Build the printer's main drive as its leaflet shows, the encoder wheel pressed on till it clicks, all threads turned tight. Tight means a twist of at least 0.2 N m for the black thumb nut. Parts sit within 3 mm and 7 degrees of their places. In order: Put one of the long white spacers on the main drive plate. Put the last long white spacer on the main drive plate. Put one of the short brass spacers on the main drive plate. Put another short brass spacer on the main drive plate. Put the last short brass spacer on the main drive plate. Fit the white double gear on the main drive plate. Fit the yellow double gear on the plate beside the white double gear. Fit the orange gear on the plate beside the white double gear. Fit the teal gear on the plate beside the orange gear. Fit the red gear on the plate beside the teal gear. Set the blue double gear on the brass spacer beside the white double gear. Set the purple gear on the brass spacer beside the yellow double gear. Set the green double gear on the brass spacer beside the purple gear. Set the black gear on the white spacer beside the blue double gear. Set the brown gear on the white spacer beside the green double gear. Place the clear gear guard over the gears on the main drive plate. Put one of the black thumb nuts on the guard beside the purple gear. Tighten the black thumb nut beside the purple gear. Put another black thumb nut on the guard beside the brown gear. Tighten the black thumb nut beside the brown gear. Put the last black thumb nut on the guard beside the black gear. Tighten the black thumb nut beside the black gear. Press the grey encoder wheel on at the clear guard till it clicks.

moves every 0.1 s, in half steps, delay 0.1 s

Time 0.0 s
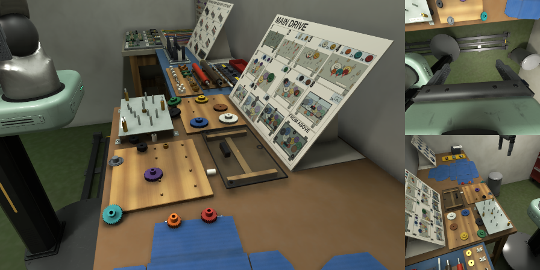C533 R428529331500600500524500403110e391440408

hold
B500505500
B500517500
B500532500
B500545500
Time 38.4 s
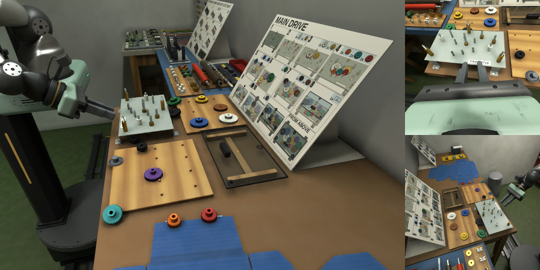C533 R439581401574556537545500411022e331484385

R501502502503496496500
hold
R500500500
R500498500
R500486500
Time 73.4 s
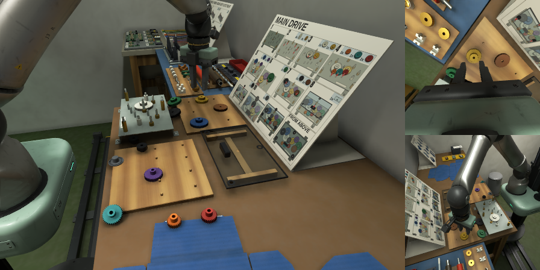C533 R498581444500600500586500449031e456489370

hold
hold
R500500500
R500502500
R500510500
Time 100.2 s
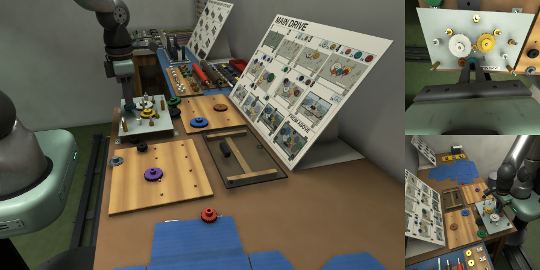C533 R448579412500600501537501407011e398462364

R500520500
R500518500
R500510500
hold
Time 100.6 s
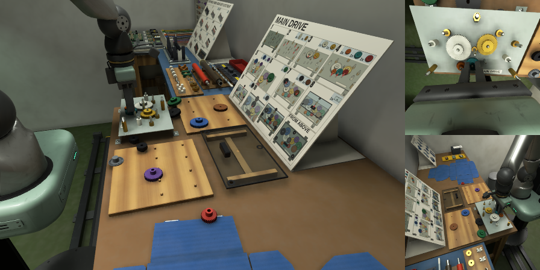C533 R448584412500600501537501407011e404463363

hold
R500500500500500500510
R500500500500500500506
hold
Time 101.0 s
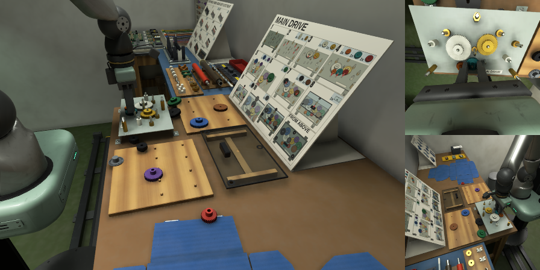C533 R448584412500600501537501407021e404463362

hold
hold
hold
R499482498
R504464494
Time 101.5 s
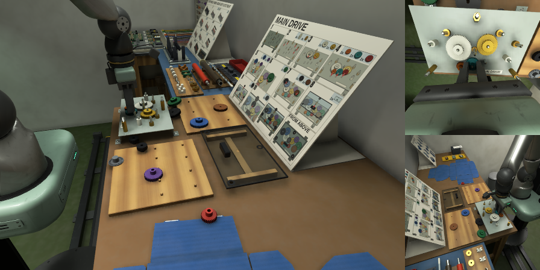C533 R448583412500600501537501407017e404463362

R516458473
R535462446500502500504e441500516
R545480426500504500500
R552500414
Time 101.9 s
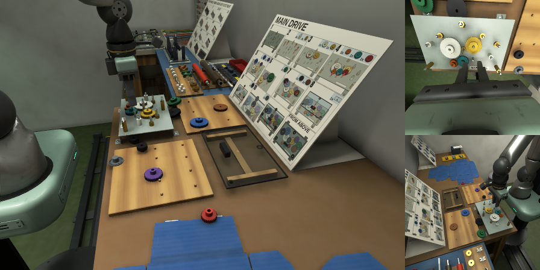C533 R452575406500600501536501407021e392462365

R557510409500504500500
R555510410
R555508410497504499500
R554508408497504499500
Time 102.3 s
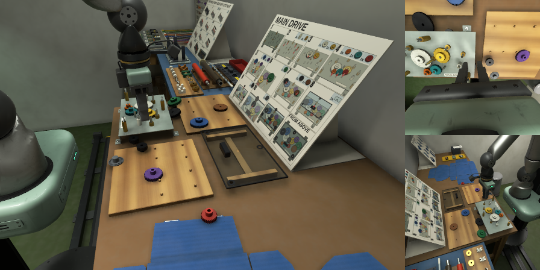C533 R464576386500600501534501406021e396462362

R555510410499504498500
R557510409500504500500
R557508409498504501500
R555508410499504498500
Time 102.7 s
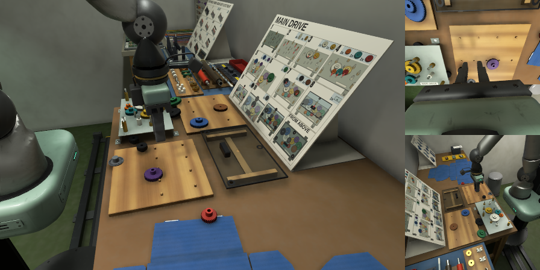C533 R478579363500600501530501405021e406463355

R553508411499504498500
R555508410500504500500
R557510409500504500500e545522446
R553510411497504499500e543524445
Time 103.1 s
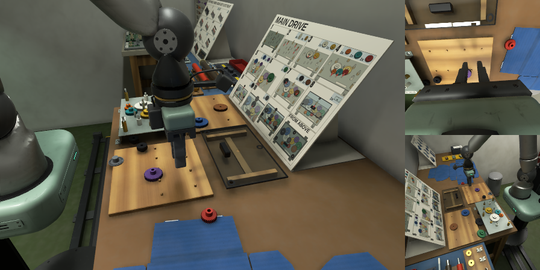C533 R490580344500600501527501404021e417466345

R552508418497504499500
R547506425500504500500
R534504445
R521502466499502498500
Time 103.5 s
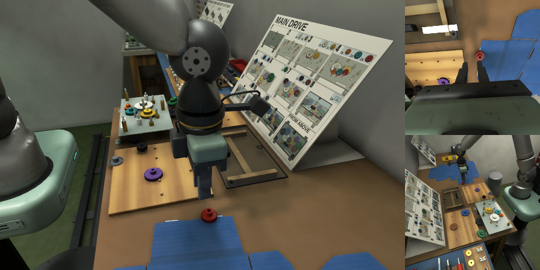C533 R500582328500600501525501403021e426472333

R510502484
hold
hold
hold
hold
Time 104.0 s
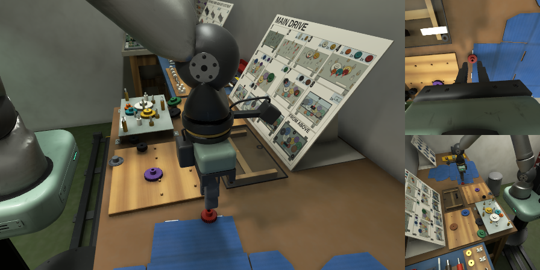C533 R503582323501600500524500403021e428473331

hold
R501500502
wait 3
R500510500
R500522500
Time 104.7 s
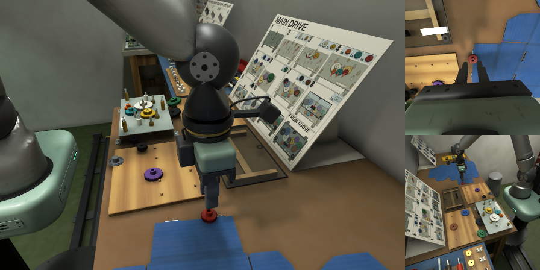C533 R503582323501600500524500403021e428473331

R499528498
R499530498
R500526500
R501518502
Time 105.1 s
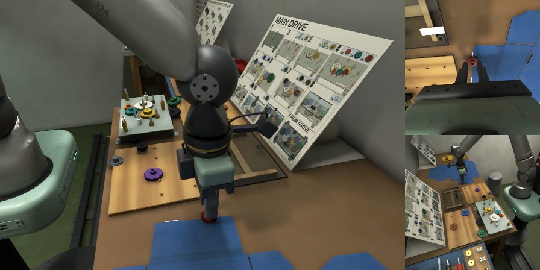C533 R503589323500600501524500403021e431475330

R500508500
hold
hold
R500500500500500500488
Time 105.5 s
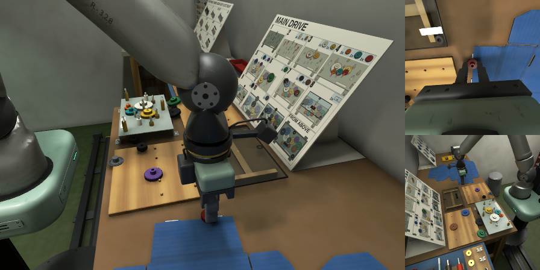C533 R503591323500600500524500403021e432476329

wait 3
R500500500500500500497
hold
hold
R499482503
R493464510
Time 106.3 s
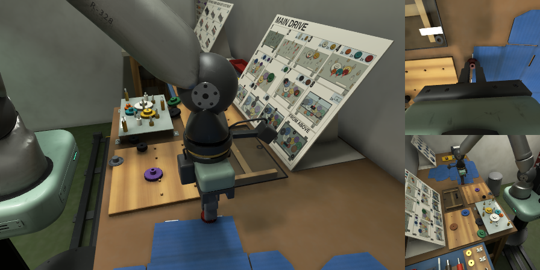C533 R503591323500600500524500403012e432476329

R477456535500498500500
R463460563
R452470582500496500500
R445482590500494500500
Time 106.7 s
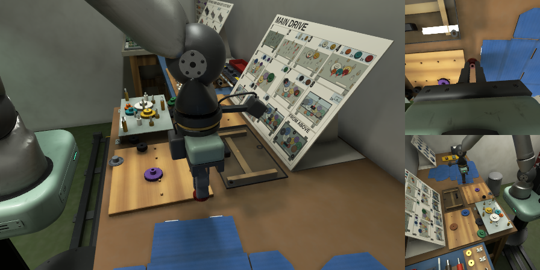C533 R499582331501600500525500403012e425471336

R443486591
R444486592501496502500
R444488592501496502500
R444488592501496502500
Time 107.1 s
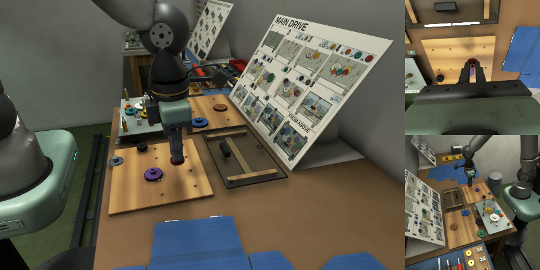C533 R486578351501600500528500404012e413465348

R444486592500496500500
R444486592500496500500
R442486593501494502500
R442488593
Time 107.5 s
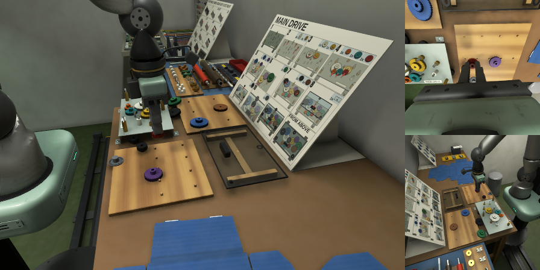C533 R473575371501600500531499405012e402463358

R444490592502496499500
R446492592502496499500e461500525
R448500588501496502500e477502517
R453508579501496502500e494502507
